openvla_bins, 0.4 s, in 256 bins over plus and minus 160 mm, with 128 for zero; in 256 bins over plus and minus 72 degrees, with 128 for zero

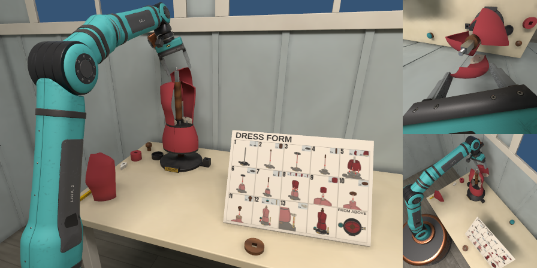R -98 -280 1137, 34 84 42, -94 30 17, 86. Base. Camera 582, -2 -93 -37

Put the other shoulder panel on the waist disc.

108 141 128 109 132 137 177 128 128 128
